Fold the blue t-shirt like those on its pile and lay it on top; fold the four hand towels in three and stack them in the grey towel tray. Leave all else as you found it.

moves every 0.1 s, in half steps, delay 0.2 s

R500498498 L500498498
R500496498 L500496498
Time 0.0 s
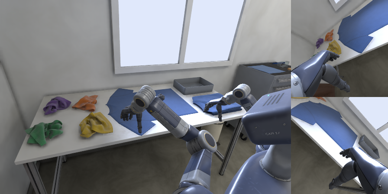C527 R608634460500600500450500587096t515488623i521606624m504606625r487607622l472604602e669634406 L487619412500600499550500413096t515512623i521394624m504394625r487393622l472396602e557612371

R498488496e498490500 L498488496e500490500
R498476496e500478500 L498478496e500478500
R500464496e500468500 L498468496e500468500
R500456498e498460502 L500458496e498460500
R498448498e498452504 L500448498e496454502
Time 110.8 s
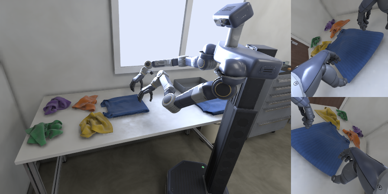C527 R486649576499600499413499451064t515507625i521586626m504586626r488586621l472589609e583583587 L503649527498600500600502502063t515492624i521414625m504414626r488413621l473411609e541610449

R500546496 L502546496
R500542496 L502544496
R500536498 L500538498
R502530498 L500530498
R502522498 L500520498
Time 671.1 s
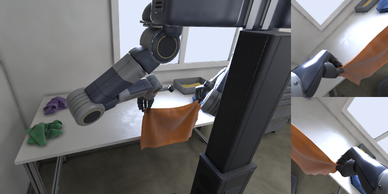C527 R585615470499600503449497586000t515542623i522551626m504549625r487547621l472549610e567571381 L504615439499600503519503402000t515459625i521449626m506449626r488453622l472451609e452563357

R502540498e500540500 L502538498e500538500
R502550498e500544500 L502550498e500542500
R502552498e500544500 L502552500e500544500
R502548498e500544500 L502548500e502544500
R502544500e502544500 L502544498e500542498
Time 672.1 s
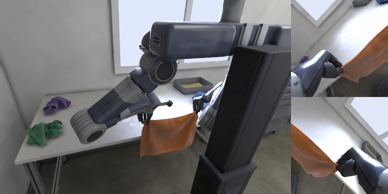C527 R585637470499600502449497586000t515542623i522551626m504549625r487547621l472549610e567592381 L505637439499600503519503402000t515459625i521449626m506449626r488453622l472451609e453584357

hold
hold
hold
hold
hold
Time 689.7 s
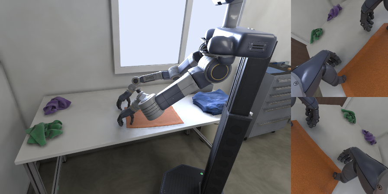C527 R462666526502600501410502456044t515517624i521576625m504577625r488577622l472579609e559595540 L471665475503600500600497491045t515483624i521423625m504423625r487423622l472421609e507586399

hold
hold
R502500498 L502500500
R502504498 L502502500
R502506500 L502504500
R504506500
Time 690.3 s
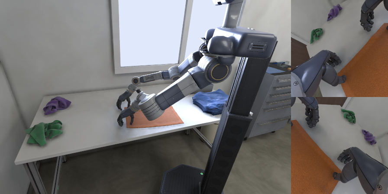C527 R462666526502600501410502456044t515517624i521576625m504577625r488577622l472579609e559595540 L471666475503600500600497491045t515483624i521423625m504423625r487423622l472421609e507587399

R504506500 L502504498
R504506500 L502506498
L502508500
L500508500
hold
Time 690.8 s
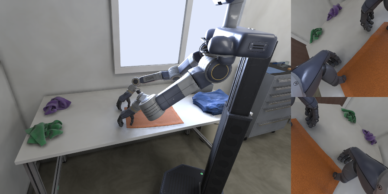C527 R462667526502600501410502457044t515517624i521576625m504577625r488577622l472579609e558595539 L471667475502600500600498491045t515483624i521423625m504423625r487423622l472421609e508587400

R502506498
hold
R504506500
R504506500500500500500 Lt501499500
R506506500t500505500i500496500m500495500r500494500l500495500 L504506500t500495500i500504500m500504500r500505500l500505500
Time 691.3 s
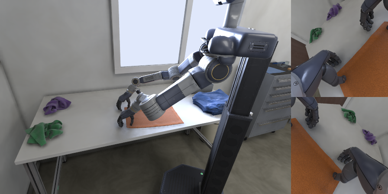C527 R462667526502600501410502457045t515517624i521576625m504577625r488577622l472579609e558595539 L471667475503600500600497491045t515484624i521423625m504423625r487423622l472421609e508587400

R508506502 L506506498
R510506502t500505500i500496500m500495500r500494500l500495500 L508506498i500504500m500504500r500506500l500505500
R510506502t500504500i500496500m500495500r500494500l500495500 L508506498t501496500i500503500m500504500r500506500l500505500
R508506502t500504500i500496500m500495500r500494500l500495500 L508506498t501496500i500503500m500504500r500506500l500505500
R508506502t500504500i500496500m500495500r500494500l500495500 L508504496t501496500i500503500m500504500r500506500l500505500
R510506502t500504500i500496500m500495500r500494500l500495500 L508504496i500503500m500504500r500506500l500505500
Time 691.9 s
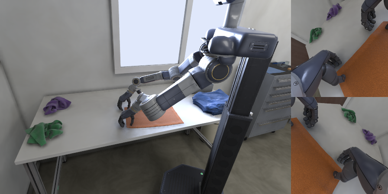C527 R463667526502600501410503457033t515522624i521570625m504569625r488568622l472572609e559595540 L472667475503600500600497491035t514479624i521429625m504429625r487432622l472429609e508588399

R510506502t500504500i500496500m500495500r500494500l500495500 L508504498t500497500i500503500m500504500r500506500l500506500
R510506502t499504500i500496500m500495500r500494500l500495500 L508504498t500497501i500503501m500504501r500506500l500506500
R510506502t499504500i500496500m500495500r500494500l500495500 L508504498i500503501m500504501r500506500l501506500
R510506502t500504500i500496500m500495500r500494499l500495500 L508504498t500497501i500504500m500505500r500506500l501506500
R510508502t500504500i500496500m500495500r500494499l500494500 L510506498t500496500i500506499m500506499r500506500l500506500
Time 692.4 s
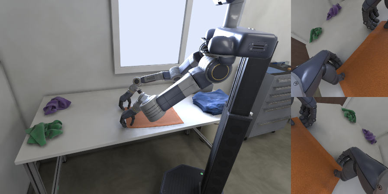C527 R464667527502600501410502457020t515528624i521564625m504561625r488558622l472564609e561596541 L474667475503600500600497491024t515473624i521433626m504436626r487441622l472438609e508588399

R510508502t500504500i500495500m500495500r500495500l500494500 L510506498t500496500i500506500m500506500r500506500l500505500
R510506502i500495500m500495500r500496500l501494500 L508506496t501496500m500505500r500506499l500506500
Rt499503501i500495500m500495500r500495500l501494500 L506504496t501497500i500505500m500505500r500505499l500506500
R506508500t499503501i500494500m500494500l500494500 L504506498t500497501i500506500m500506500l500505500
Rt499504500i500494499m500494499 Lt500496501i500506500m500506500
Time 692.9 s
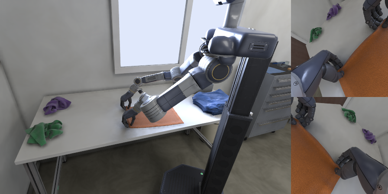C527 R466667528502600501410502457007t516534624i521558626m504554626r488550622l472554609e562597541 L476667475503600500600497491009t515466624i521440626m504444626r487451622l472447610e509589398

Rt500503500i500493499m500493499 Lt500495500i500506499m500506499
Rt500502499i500493499 Lt501497500i500507499m500506499
Ri500493498m501497498 Lt501498499i500508498
Rt500512497i499494498m501494497 Li500508498
Rt502529489i498487494m501490495 Lt502480493i499511496m501507496
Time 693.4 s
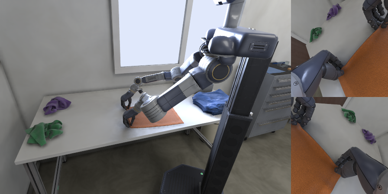C527 R466666528502600501410502457003t516533625i521552626m503550627r488547622l472549609e562597541 L476667475502600500600498491002t514465625i521446627m504449627r487453621l472451610e509589398

Rt504542479i498478489m502485492 Lt504464484i498518491m501511493
Rt506545474i498475487m502485491 Lt507453473i497525487m501514491
hold
hold
hold
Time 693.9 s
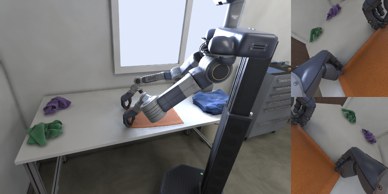C527 R466667528502600501410502457000t516537624i521553626m504549626r488547622l472549609e562597541 L476667475503600500600497491000t514463625i520447626m504450626r487453621l472451610e509589398

R508500502500500500500i497473486 L504496496500500502500t507456474
R512488502 L508486498
R516476502498498502500 L514474500500498504500
R520466504498498506500 L518462500500496506500
R526460504498498506500 L524458502500498508500
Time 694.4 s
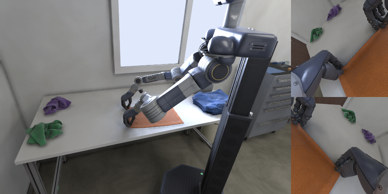C527 R467665528502600501410502456000t517538624i521554626m505550627r488547622l472549609e566598542 L477665475502600500600498491000t514462624i521447626m505450626r487453621l472451610e509589397

R530460504496498506500 L530458502500498508500e494492502
R534462505494498508500 L534460503500500508500
R538464507496500508500 L538464505500500510500
R540468507496500508500 L542472507500500510500
R544474507494500508500 L546476505500500510500
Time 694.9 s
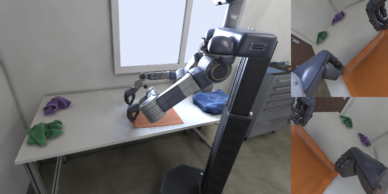C527 R474655529495600497411494455000t517538624i521554627m505550627r488547622l472549609e578603544 L484654476494600501600506493000t514462624i521447626m505450626r487453621l472451610e508588397

R548482507494500510500 L548480505500500510500e502506518
R548486507496500510500 L550486507500500512500e504508522
R548488507496500508500 L550490507500500512500e508512524
R550490509494500508500 L552492507500500510500e510514526
R552494509494500510500 L552494507502500510500e512514528
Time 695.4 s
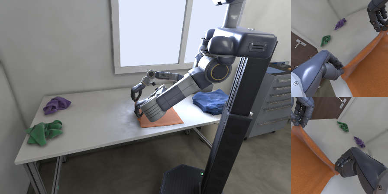C527 R486649532485599493412484456000t517538624i521554627m505550627r488547622l472549609e593610538 L496648479483599501598517493000t514462624i521446626m505450626r487453621l472451610e510590402

R550498507496500510500 L552498507502500512500i498527486e514516530
R548504507496500510500 L550504507500500512500e517518532
R548510507494498510500 L550512507500500512500e521520534
R548516507494498508500m501484491 L550518505500500512500
R548522507494500508500 L550522505500500512500
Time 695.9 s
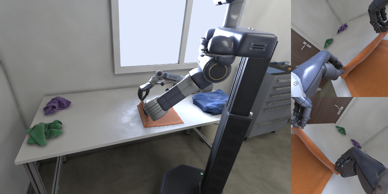C527 R499649534476596488414473457000t517538624i521554627m505550627r488547622l472549609e604615523 L509648481473596502596527493000t514462624i521446626m505450626r487453621l472451610e514595411

R546524507496500510500 L546524507500500510500
R542526507496500510500 L544526507502500510500
R540528505496500508500 L540530505502500510500
R538532505496500506500 L538532503500500508500
R532532503496500506500 L534532503500500508500e528514524
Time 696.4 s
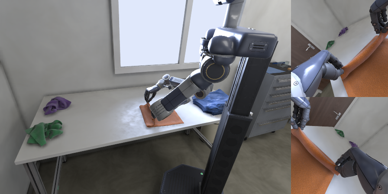C527 R511655537467593483417463458000t517539624i521555627m503550627r488547622l472549609e605618507 L522655483463593503593537493000t514462624i521446626m505450626r487453621l472451610e523602418

R528532504498500506500 L528532504502500508500e526512522
R522528502498500504500 L522528502
R516520500498500502500 L516522500500500502500
R508510500 L510510500
L504502500
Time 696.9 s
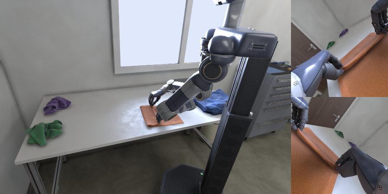C527 R518663538462590481419457460000t517539624i521555627m503550627r488547622l472549609e603618501 L529663485457590503590543494000t514462624i521446626m505450626r487453621l472451610e530605423

R502500498
hold
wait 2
Rt504537479i498475488m502488493r499503501l500502500 L502500498500500502500t506462478i498523488m500511493r500497501l499498500
Rt501516493i499495497m501504498r499509501l498510501 Lt503483492i500505496m499496498r499487502l498490501
Rt499489500i500514499m499522501r499525501l499522501 Lt501511500i500485500m498485500r499477501l499478501
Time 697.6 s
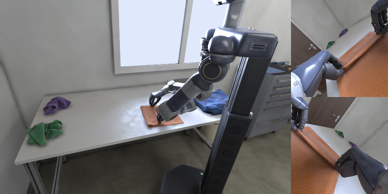C527 R519664538462590481419457460000t517539624i521555627m503550627r488547622l472549609e603618501 L529664485457590503590543494000t514462624i521446626m505450626r487453621l472451610e531605424

Rt498478501i500519500m498521500r499526500l500523500 Lt500522501i499479500m498482500r500477500l501477500
Rt497473501i500521498m499516498r501518499 L500498498t500526501i499479499m499483499r501485499
Rt499485501i500511499m500509498l501509499 Lt500515500i500489499m500487499r501492499l502491499
Rt499491500i500503499l501505499 Lt500506500i500497500m500493500l501495499
Rt499492500m500502500r500501500 Li500501500
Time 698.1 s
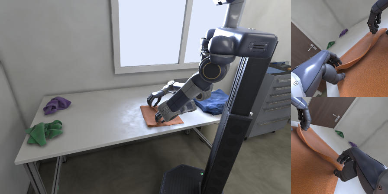C527 R519664538462590480419457460037t515522624i521576625m504573625r487575622l471575610e603618501 L529664485456590503590544494040t515481624i521424625m504428625r487426622l472425610e531605424

Rt499492500 Lr500499500
Rt499492501
R504500500 L504500500t499503500
R510500502 L510500502
R514500502t500493501 L514498502
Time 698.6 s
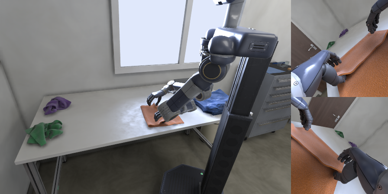C527 R519664538462590480419457460043t515519623i521577625m504576625r487577622l472579609e603618501 L529664485457590503590544494044t516482624i521424625m504423625r487423622l473421609e531605424

R514500502 L514496502
R514500502t500493501 L514496502t499503501
R516498504 L514498500
R516498504 L514498500
R514500502 L514496502t499501500
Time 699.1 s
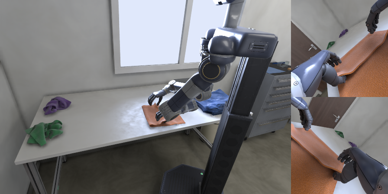C527 R522663538462590480419457460045t515516624i521577625m504576625r487577622l472579609e602617499 L533663485457590503590544494046t515484625i521424625m504423625r487423622l473421609e533606425

R514498502t499497500 L514496502
R514498502 L514498500t499500500
R512498502 L510498500t500498500
Rt499499500 Lt501498500
hold
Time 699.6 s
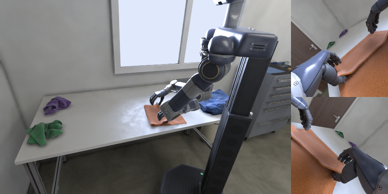C527 R525663539462590480419457460047t515514625i521577625m504576625r487577622l472579609e601617498 L536663486457590503590544493046t514485625i521424625m504423625r487423622l473421609e535607427

Rt500500501
Rt500501500
hold
Rt500502500
R500500496
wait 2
R500498498t500501499
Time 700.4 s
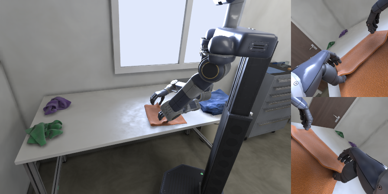C527 R526663539462590481419457460045t515516625i521577625m504576625r487577622l472579609e601617497 L536662486456590503590544494045t515483625i521424625m504423625r487423622l473421609e535607427

hold
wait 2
R504494500502500496500 L504494498500500494500
R506488500506498490500 L506486500500500488500
R512482498510498484500 L510482502500500482500
R516478498510498480500 L514478502500500476500e484494492
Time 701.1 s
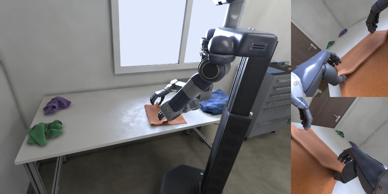C527 R526662540465592482418461459044t515518624i521577625m504576625r487577622l472579609e601617497 L537661486461592502592540493045t515483625i521424625m504423625r487423622l473421609e534606426

R518474500512500478500 L518476502500500472500e484494492
R518474502514498476500 L520474504500500472500
R514474502514498476500 L516474504498498472500
R510474500512498478500 L508474502498498474500
R506478498510498482500 L504480500500498480500
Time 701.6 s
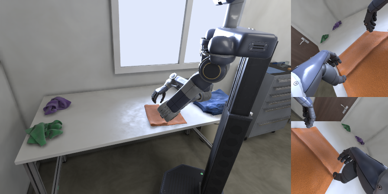C527 R531656540486599493413484454044t515518624i521576625m504576625r487577622l472579609e601617497 L542655487485599501599515494045t515483625i521424625m504423625r487423622l473421609e531606423

R502484496506500486500 L502484498500500486500
R502490498
R502496498 L500496498500500498500
hold
hold
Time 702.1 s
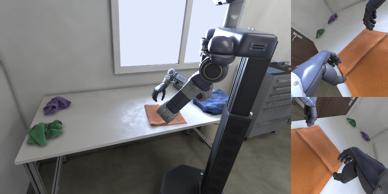C527 R532652541496600498412496453044t515518624i521576625m504576625r487577622l472579609e603618500 L543652488496600501600504494045t515483625i521424625m504423625r487423622l473421609e529605421

hold
hold
L502502498
hold
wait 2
R502498498502500500500 B497498500
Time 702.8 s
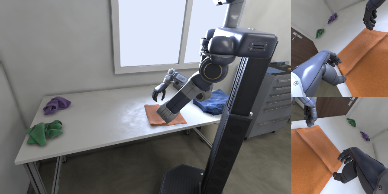C527 R532652540496600498412495453044t515518624i521576625m504576625r487577622l472579609e603618500 L543652488496600501600504494045t515483625i521424625m504423625r487423622l473421609e529605421

B487492500
B473484500
R510498502 B461477500
B455474500
L508498502 B454473499
B459476499
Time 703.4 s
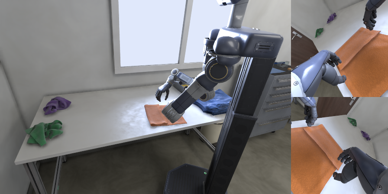C527 R546652544496600499412496453044t515518624i521576625m504576625r487577622l472579609e620617502 L557652490497600501600503494045t515483625i521424625m504423625r487423622l473421609e547606425

B470482500
B483490500
hold
hold
hold
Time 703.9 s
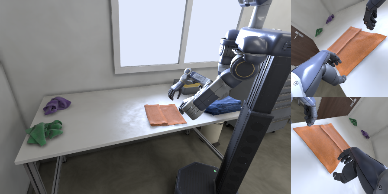C527 R567652549495600498412495454044t515518624i521576625m504576625r487577622l472579609e636617507 L578652495496600501600504494045t515483625i521424625m504423625r487423622l473421609e563605428

hold
hold
hold
hold
hold
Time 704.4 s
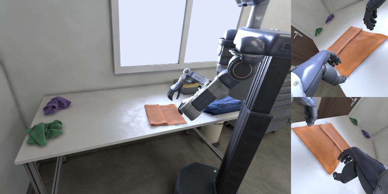C527 R566652548496600498412496453044t515518624i521576625m504576625r487577622l472579609e636617507 L576652495496600501600504494045t515483625i521424625m504423625r487423622l473421609e563605428

hold
R504506494500502500500 L502508494500502500500
R508516492 L504518490
R510526490500504500500 L504528488500504502500
R508534490500506500500 L502534488500504502500
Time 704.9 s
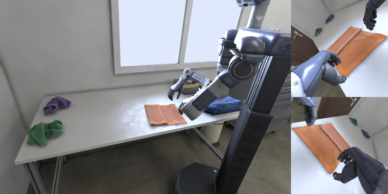C527 R566653548496600498411496454044t515518624i521576625m504576625r487577622l472579609e635617504 L576653495497600501600504493045t515483625i521424625m504423625r487423622l473421609e563606427

R506538494 L500538492500504500500
R502538496500502500500 L500538496
R502532498 L502532498500502500500
R502522498 L502522498e500500502
R502510498 L502512498
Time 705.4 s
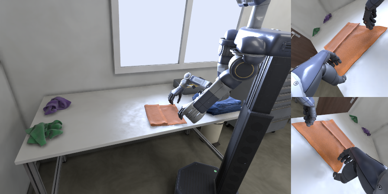C527 R567663546496600498410495457044t515518624i521576625m504576625r487577622l472579609e634616499 L576663493496600500599504490045t515483625i521424625m504423625r487423622l473421609e565607424

hold
hold
hold
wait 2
L500496500
hold
